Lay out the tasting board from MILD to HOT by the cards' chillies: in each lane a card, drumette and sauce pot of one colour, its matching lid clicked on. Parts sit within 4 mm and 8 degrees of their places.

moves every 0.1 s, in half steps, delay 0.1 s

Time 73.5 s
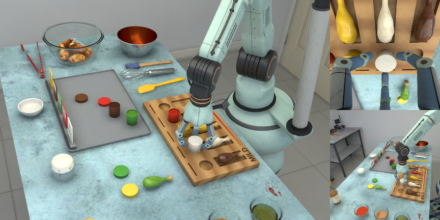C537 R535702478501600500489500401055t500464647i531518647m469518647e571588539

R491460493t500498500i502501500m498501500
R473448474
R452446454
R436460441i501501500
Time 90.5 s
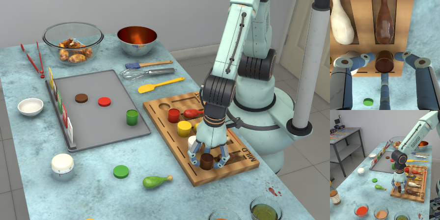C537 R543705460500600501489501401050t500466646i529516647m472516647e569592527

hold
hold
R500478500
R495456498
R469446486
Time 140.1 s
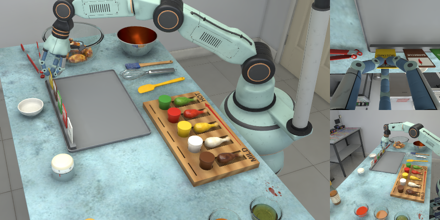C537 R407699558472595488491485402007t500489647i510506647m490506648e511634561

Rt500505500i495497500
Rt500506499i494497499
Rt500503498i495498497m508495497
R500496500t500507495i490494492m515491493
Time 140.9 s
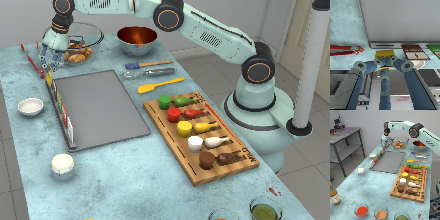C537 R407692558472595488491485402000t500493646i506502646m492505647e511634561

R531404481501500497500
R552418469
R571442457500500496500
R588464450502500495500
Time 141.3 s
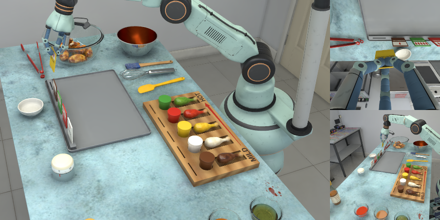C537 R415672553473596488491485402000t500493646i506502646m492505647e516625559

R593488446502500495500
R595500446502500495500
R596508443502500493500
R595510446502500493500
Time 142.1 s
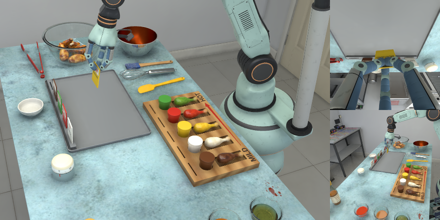C537 R456672529480598491490489401000t500493646i506502646m492505647e551594549

R593510446502500493500
R594510444502500493500
R592510444502500493500
R593512446502500493500
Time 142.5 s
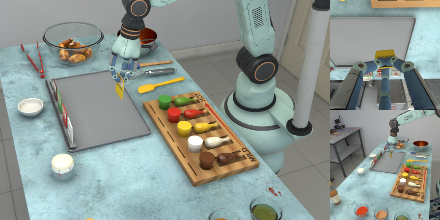C537 R476674517484598493489491401000t500493646i506502646m492505647e565588549

R591514447502500493500
R593516446502500493500
R591520447502500493500
R591524447
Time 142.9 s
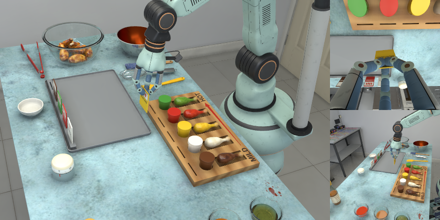C537 R497678505487599494489493401000t500493646i506502646m492505647e574585550

R587532448502498495500
R580540451502500493500
R553542466
R528538483
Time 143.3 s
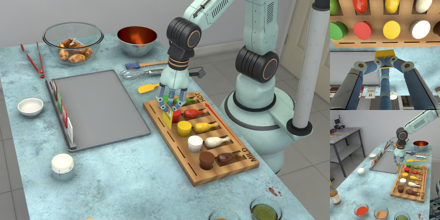C537 R515685494491599496488495401000t500493646i506502646m492505647e578584551

R510522494
hold
hold
hold
R499508498496506500500
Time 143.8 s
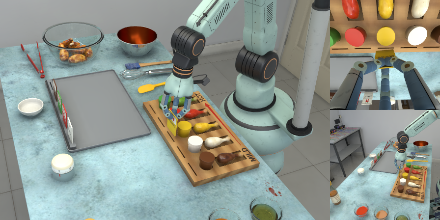C537 R517689492491600495488494401000t500493646i506502646m492505647e577585550

R499516498492514501500
R499518498
R500516500
R500516500
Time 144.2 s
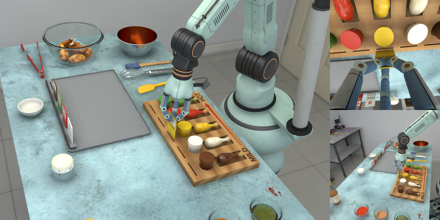C537 R517692492490599492482491402000t500493646i506502646m492505647e576585550

R500514500
R500508500
hold
hold
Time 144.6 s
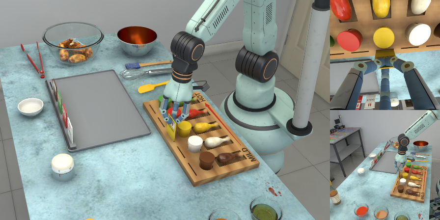C537 R517694492490599492482491402000t500493646i506502646m492505647e576585549

R500496500
R502488499
R502482499
R500482500
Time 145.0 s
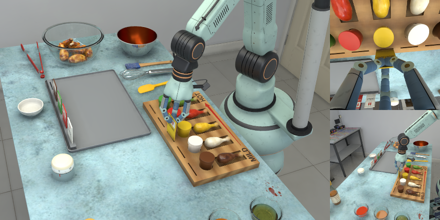C537 R517692492490599492482491402000t500493646i506502646m492505647e576585550

R500490500
R500496500
hold
hold
R500510500500502500500
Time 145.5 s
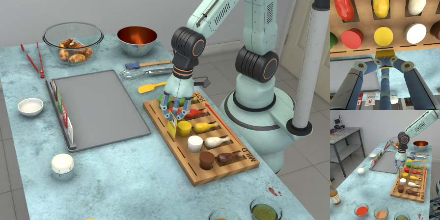C537 R517690492490599492482491402000t500493646i506502646m492505647e577585551

R499520498
R499520498
R500516500
R501510502
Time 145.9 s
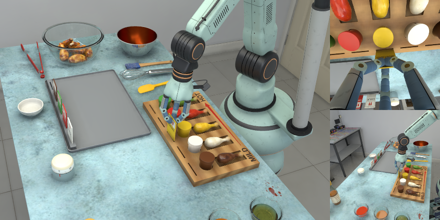C537 R517693492490599492481491402000t500493646i506502646m492505647e576585550

R503506501502500499500
Rm517489489
hold
R500504500
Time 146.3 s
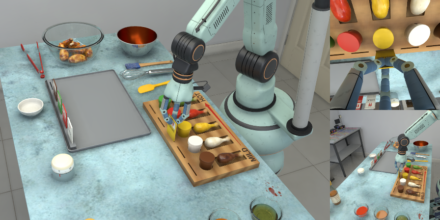C537 R517694492490599493481491402000t500493646i506502646m492505647e575585549

R500496500
R500488500
R500482500
R502482499
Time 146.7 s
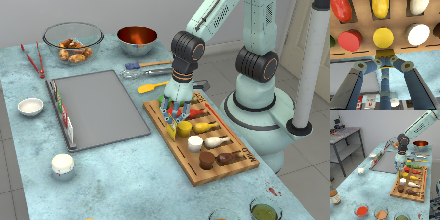C537 R517693492491599493481491402000t500493646i506502646m492505647e576585550

R500490500
hold
R500500500
hold
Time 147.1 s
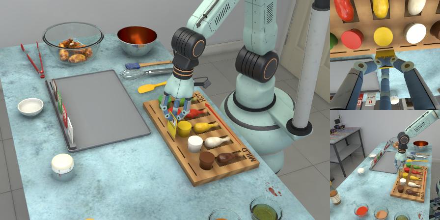C537 R517690492491599493481491402000t500493646i506502646m492505647e577585551

hold
R500510500
R500518500
R500520500
R501516502
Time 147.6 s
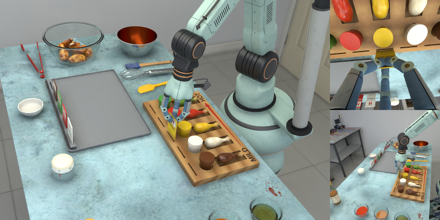C537 R517692492491599493481491402000t500493646i506502646m492505647e576585550

R501510502
hold
hold
hold
R499508498
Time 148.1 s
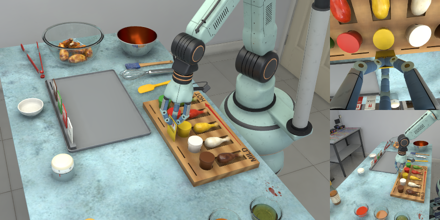C537 R517695492491599493481491402000t500493646i506502646m492505647e575585549

R497514499t500509495i488494493m513492492
Rt500503499i496498498m505497498
R500502500t500499500i501501500m499500500
Rt500497500i503502500m497502500
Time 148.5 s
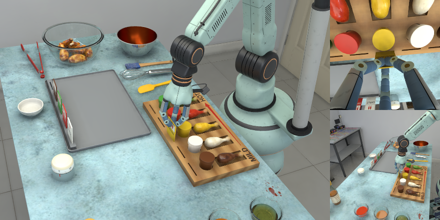C537 R517696492491599493481492402001t500492646i507502646m491506647e574586548

Rt500495499i504503499m496502499
Rt500491500i508506500m492504499
hold
Rt500494501i506505501m496502500
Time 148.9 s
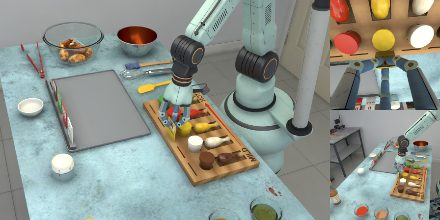C537 R517696492491599493481491402014t500485646i512506646m486508646e574586548

hold
hold
hold
hold
R500480500
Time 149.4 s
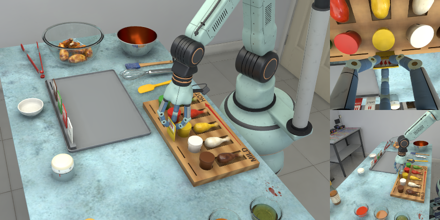C537 R517696492491599493481491402022t500481647i517509647m484510647e574586548

R496458500t500498500i502501500m498501500
R476438499
R449432496502500499500i501501500
R422452492502498499500
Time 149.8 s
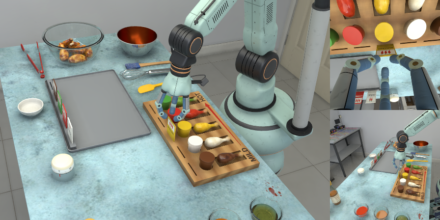C537 R514686492491599493481491402025t500480647i518510647m482510647e576585550

R404478491
R396494492502498499500
R394500492
R394502492501496502500
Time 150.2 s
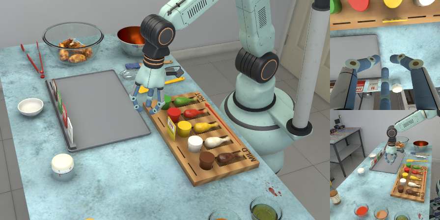C537 R493681490492600495483493402026t500479647i518510647m482511647e567588544

R396502492501496502500
R396502492
R396504492501498502500
R396504492501496502500
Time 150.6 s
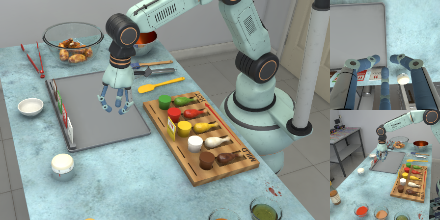C537 R470682489492600495485494401026t500479647i518510647m482511647e550598536

R396502492
R398502491501498502500
R402500491503498501500
R422500492501498502500
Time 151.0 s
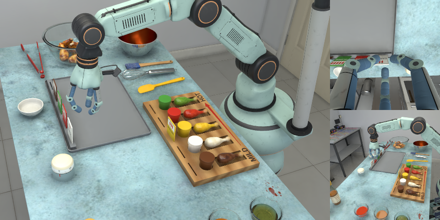C537 R447683487493600496487495401026t500479647i518510647m482511647e532613529

R448502495
R475500497
hold
hold
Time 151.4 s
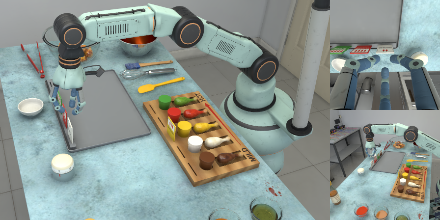C537 R438683486492600496487495401026t500479647i518510647m482511647e521629526

hold
R499514498500498500500
R497530499
R497542499
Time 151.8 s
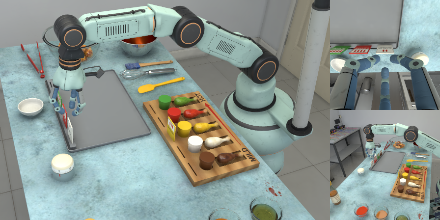C537 R438685486492600496488495401026t500479647i518510647m482511647e521629526

R497544499
R497542499500498500500
R497536499t500506500i496497500m504497500
R497530499
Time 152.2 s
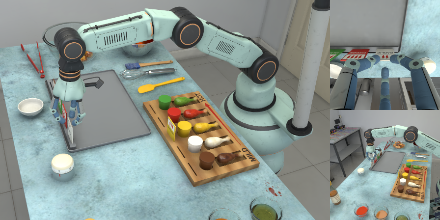C537 R437694486492600496489495401026t500479647i518510647m482511647e521630526

R499524498t500506500i495497500m504497500
R500514500t500506500i495498500m505497500
R500504500t500506500i495498500m505498500
Rt500506500i495498500m505498500
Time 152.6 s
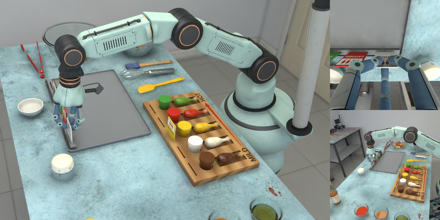C537 R437698486492600496489495401012t500487647i513507647m487507647e521631525

Rt500506500i495497500m505497500
Rt500506500i495497500m505497500
Ri495497499m500499499
Rt500504498i497498498m505497497
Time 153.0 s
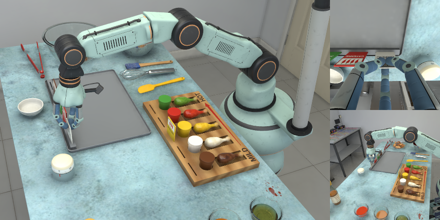C537 R437698486492600496489495401003t500492648i508505647m490506648e521630525

Rt500508495i491495494m511493493
Rt500512492i486491490m517490490
Rt500514491i484490488m519489488
R500496500i484491489
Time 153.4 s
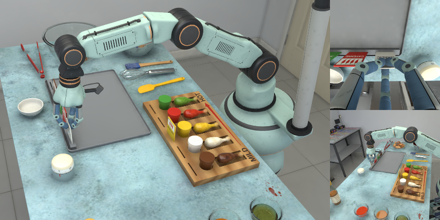C537 R437698486492600496489495401000t500494647i506504646m491506647e521630525

R500478500
R504454499t500513493i485491490
R523434498
R545426495
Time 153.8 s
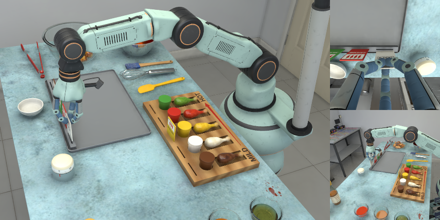C537 R437691486492600496489495401000t500494646i506504646m491506647e521630525

R572438491502502499500
R594458489501502497500
R604476487500500496500
R609486487
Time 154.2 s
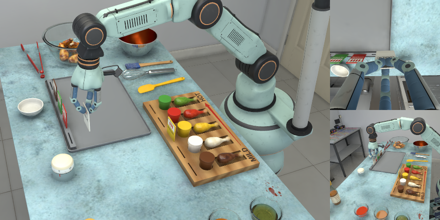C537 R454680483493600496488496401000t500494646i506504646m491506647e533614528

R607494488503500497500
R607496488
R609498487500500496500
R609500487500500496500
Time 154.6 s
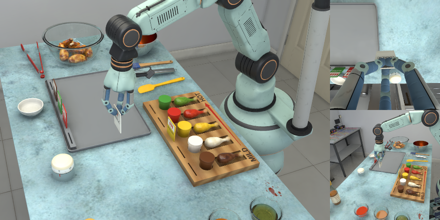C537 R478678480494600497489497401000t500494646i506504646m491506647e549599532

R608504485500502496500
R606506486500502496500
R604508487500500496500
R604514487500500496500
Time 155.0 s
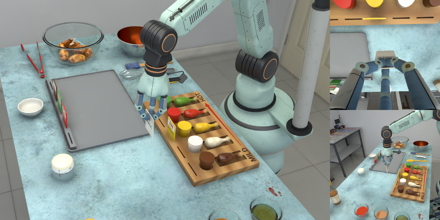C537 R502679477496600498488497401000t500494646i506504646m491506647e563591537

R601526488
R590536488500500496500
R563540490
R533538496501500497500
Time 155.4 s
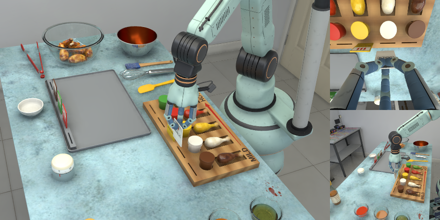C537 R522685474498600498488497401000t500494646i506504646m491506647e570588541

R510522498
hold
R500500500
hold
R500502500
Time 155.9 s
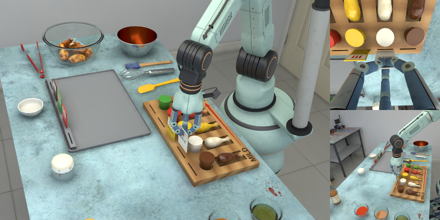C537 R525689474498600498488498401000t500494646i506504646m491506647e570588540

R501510502497502508500
R503518503493504514500
R505518502494504511500
R503516501
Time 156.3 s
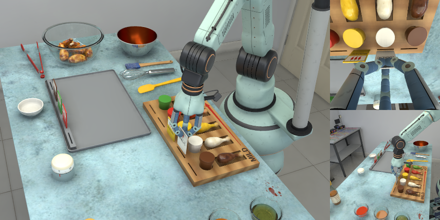C537 R525691474493600496486495401000t500494646i506504646m491506647e572587542

R500516500
R497514499
hold
hold
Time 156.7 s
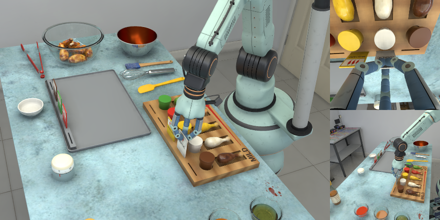C537 R525695474491599495486493401000t500494646i506503646m491506647e571587541

hold
R500500500
R500504500
R500512500
R498512501t500507496i492495495m509494495
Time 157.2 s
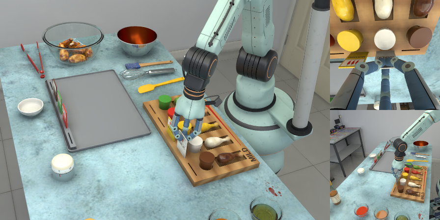C537 R525695474491599494486493401000t500494646i506503646m491506647e571588541

Rt500501500i499500500m501500500
R500502500t500498500i502501500m498501500
Rt500496500i504502500m497502500
Rt500489500i509505500m492504499
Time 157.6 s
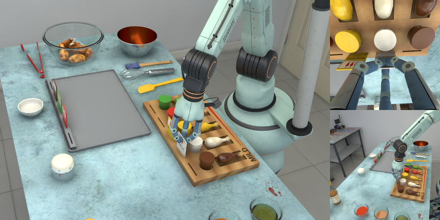C537 R525697474491599494486493401003t500493647i507504646m490507648e571588540

Rt500489500m491504499
Rm494502500
Rm499500500
hold
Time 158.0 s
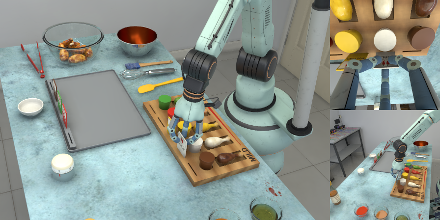C537 R525697474491599494486493401021t500482647i515508646m482511647e571588540

hold
hold
hold
R500476500
R494454502t500498500i502501500m498501500
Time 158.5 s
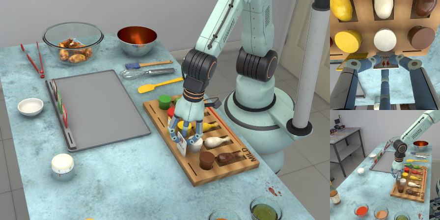C537 R525697474491599494486493401022t500481647i516509646m483510647e571588540

R468448511
R435454519
R409470525502498499500i501501500
R398486530
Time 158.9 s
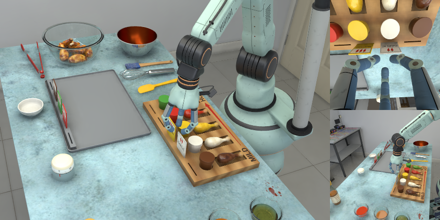C537 R518687476491599494486493401025t500479647i518510646m482511647e572587543

R392494532
R397498532
R397498532
R392496532
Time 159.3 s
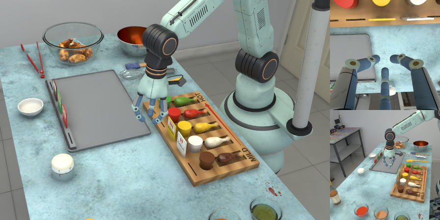C537 R495685484492600495486494401026t500479647i518510646m482511647e563591539

R392498532501498502500
R392498532
R392498532
R393496534
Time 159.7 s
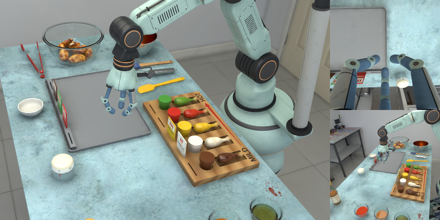C537 R472684491492600496487495401026t500479647i518511646m481511647e550598536

R395496533
R394498531501500502500
R392498532
R398498530501498502500
